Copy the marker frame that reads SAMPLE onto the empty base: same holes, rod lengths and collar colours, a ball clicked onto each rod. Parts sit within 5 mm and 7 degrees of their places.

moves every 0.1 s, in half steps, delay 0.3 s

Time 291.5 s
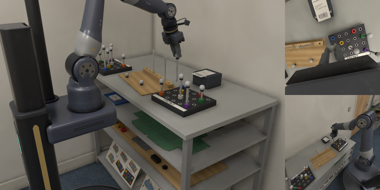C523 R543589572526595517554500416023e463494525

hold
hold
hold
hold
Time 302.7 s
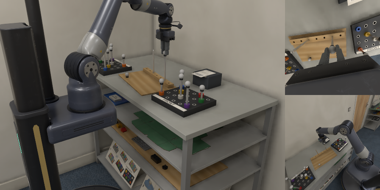C523 R529593612500600500554500416023e475509552

hold
hold
R515494476
R530490450
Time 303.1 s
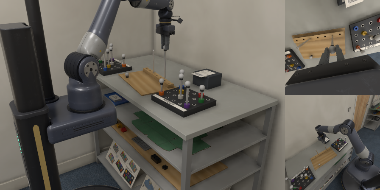C523 R529587612500600500554500416023e474507551

R545486426
R554484413
R560482405
R561482403
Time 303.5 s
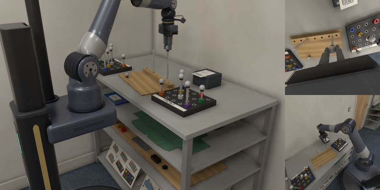C523 R533586605500600500554500416023e475506548

R559482407
R562482406
R562482406
R560486405
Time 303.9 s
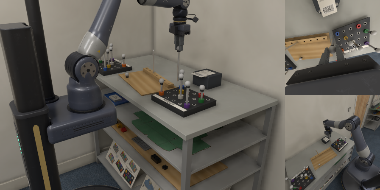C523 R546583585500600500554500416023e478504539

R560494405
R558504408
R544516432
R527528456
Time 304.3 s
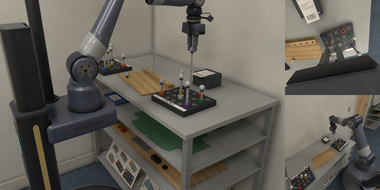C523 R560580565500600500554500416023e484504531

R510520480
R501506494
hold
hold
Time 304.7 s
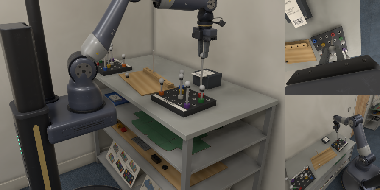C523 R569584552500600500554500416023e490507527

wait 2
R497498501
R497496501
hold
R498498499
hold
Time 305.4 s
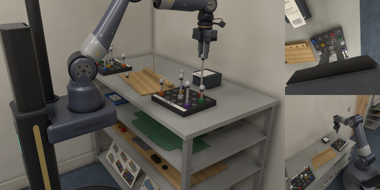C523 R568584552500600500554500416023e490507526

hold
R499504497
R502512496503500499500
R502514496
R499514497
R496518498
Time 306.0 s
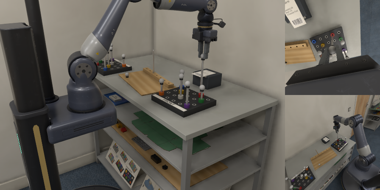C523 R569585552500600500554500416023e490507526

R498520499
R498520499
R498520499
R498522499
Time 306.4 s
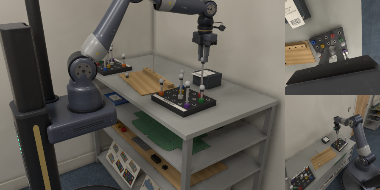C523 R569589552500600501554501416023e491508526

R498522499
R498520499
R498516499
hold
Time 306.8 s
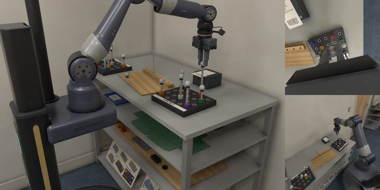C523 R569594552500600501554500416023e492509527

hold
hold
hold
R498498499500500500512
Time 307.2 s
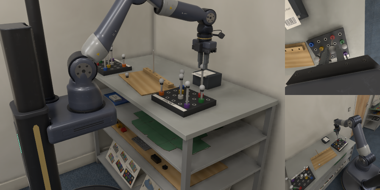C523 R569597552500600501554500416023e493510527

hold
hold
hold
hold
hold
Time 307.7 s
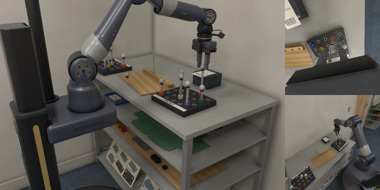C523 R569597552500600501554500416035e493510527

R498496499
R498476499
R495454502
R477444518
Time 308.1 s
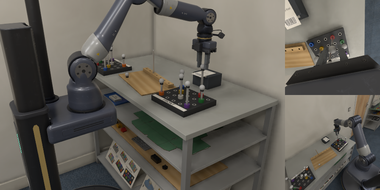C523 R569597552500600501554500416035e493510527

R458446539
R436468559
R425496567
R422516573
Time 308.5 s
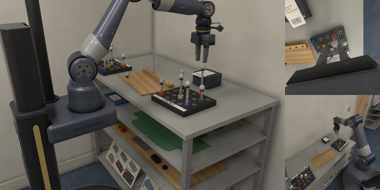C523 R566587555501600501554500416035e490507527

R423524571
R424528569
R425528567
R424532569
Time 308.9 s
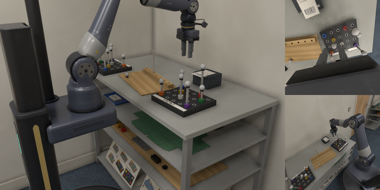C523 R550587570501600500554500416035e480502531

R424532569500500500500
R424530569
R424530569
R427530568
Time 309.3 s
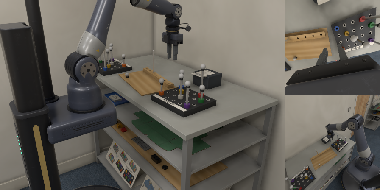C523 R534594585501600500554500416035e474501536

R426532570
R426532570
R427530568
R425530567
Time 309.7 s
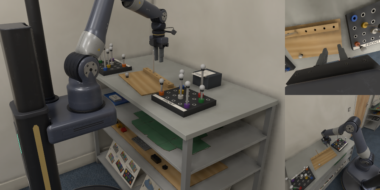C523 R517601601501600500554499416035e469501544

R425530567
R427530568
R427530568
R424532569
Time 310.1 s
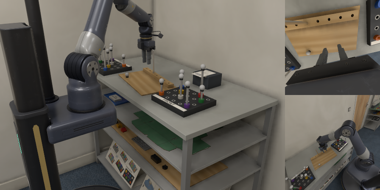C523 R501608616501600500554499416035e465504553

R428534566
R431542564
R437548557
R454550542
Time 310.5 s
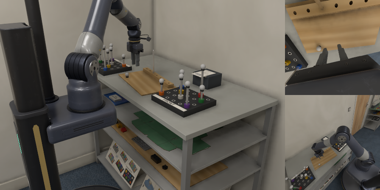C523 R485616631501600500554499416035e460510564

R473544522
R489524508
R497506501
hold
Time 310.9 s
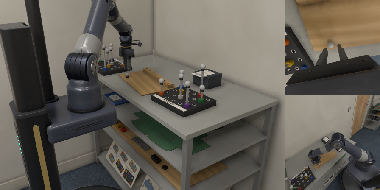C523 R473626643501600500554499416035e455518574

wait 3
R502498496
hold
hold
R501498498
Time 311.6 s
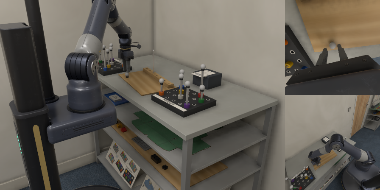C523 R472628643500600500554500416035e455520576

hold
R501500498
R499512497
R499526497
R497532496
R499528497
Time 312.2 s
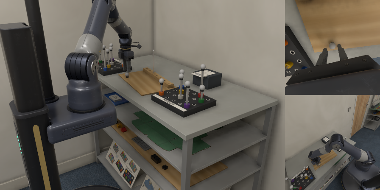C523 R473628643500600500554500416035e455520576

R499516497
R501504498500500500500
hold
R499498497500500500478
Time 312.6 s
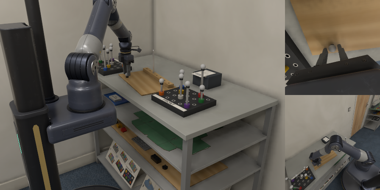C523 R472635643500600500554500416035e456523579

R499498497
hold
hold
hold
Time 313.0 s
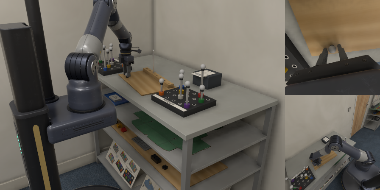C523 R472635643500600500554500416031e456524579

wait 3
R501476498
R507450499
R523426498
R538414499
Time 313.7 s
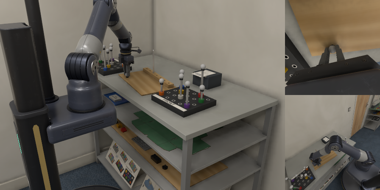C523 R473635643500600500554500416023e456524579

R553410502
R562416502
R568422503
R571424503
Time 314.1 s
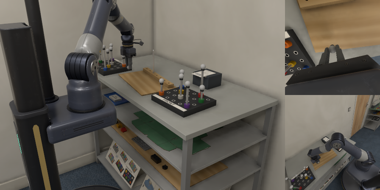C523 R477621643500600500554500416023e457518574

R575426503
R575430503
R577432503
R572438503
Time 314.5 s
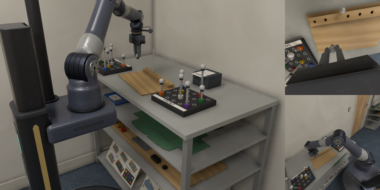C523 R492604644500600500554500416023e462516570

R560458502
R540484500
R519496498
hold
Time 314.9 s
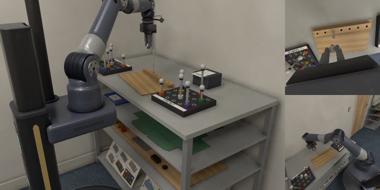C523 R508589646500600500554500416023e469520571

R499498497
hold
hold
R500498496
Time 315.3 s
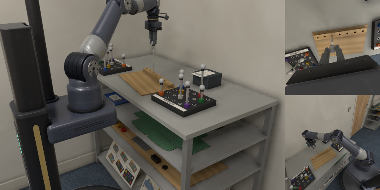C523 R513587646500600500554500416023e472523572

R500506496
R499520497
R498526499
R499522497
R499516497
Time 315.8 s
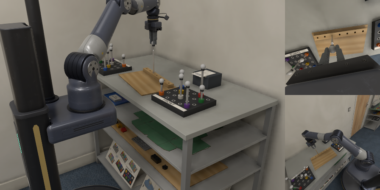C523 R514588646500600500554500416023e472523572

R499516497
R499522497
R500526496
R500526496
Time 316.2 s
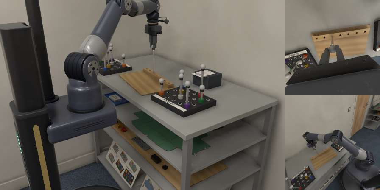C523 R513593646500600500554500416023e473524573

R499526497
R499512497
R500490496
R500468496
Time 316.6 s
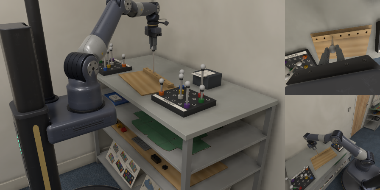C523 R514595646501600501554500416023e473524573

R500446496
R498452495
R499474497
hold
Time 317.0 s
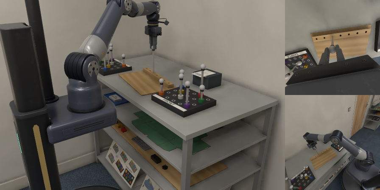C523 R514593646500600500554500416023e473524573

hold
hold
R509496478
R521494455
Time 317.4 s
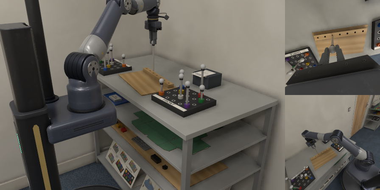C523 R513587646500600500554500416023e472524572

R536490431
R543490416
R546488411
R546488411
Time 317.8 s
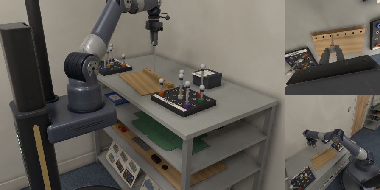C523 R516587642500600500554500416023e473521569

R547488409
R547490409
R547490409
R547488409
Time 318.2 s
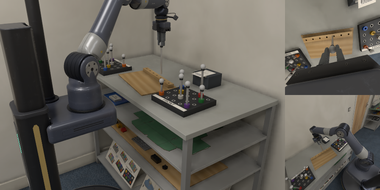C523 R526585624500600500554500416023e475512558

R547488409
R546490411
R548492410
R546496415
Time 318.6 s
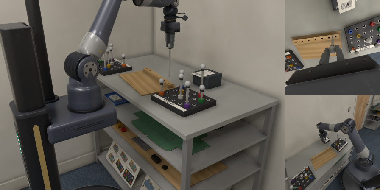C523 R536583605500600500554500416023e476506547

R534506434
R519516458
R508512480
hold
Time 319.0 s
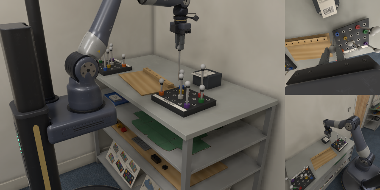C523 R547582586500600500554500416023e479504538

hold
hold
hold
hold
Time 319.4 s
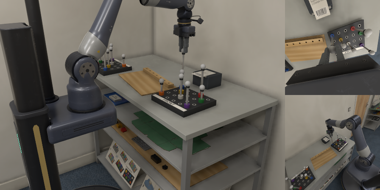C523 R550584580500600500554500416023e480504536

hold
R498500499
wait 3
R497502496
R496508495502500501500
R497512496
R499514497
R499518497
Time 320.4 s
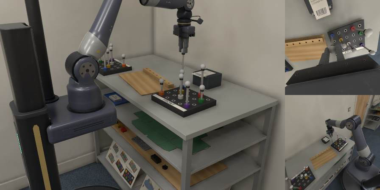C523 R549585580500600500554500416023e480504537

R499520497
R499520497
R498520499
R498522499
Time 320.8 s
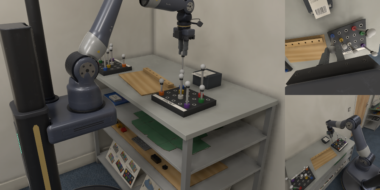C523 R549588580500600501554500416023e481504537

R498530499
R497536496
R497536496499500502500
R497530496
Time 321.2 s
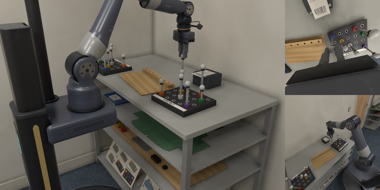C523 R549591580501600501554500416023e481505537

hold
hold
hold
R496506498
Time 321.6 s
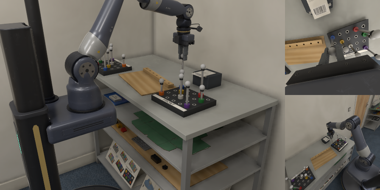C523 R549594580501600501554501416023e482505537

R496490498
R498470499
R499452497
R499454497
R499464497
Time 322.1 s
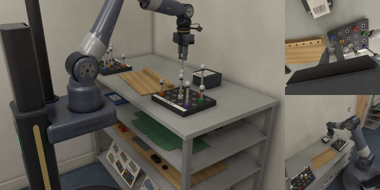C523 R549593580500600501554500416023e482505537

R498480499
hold
hold
hold
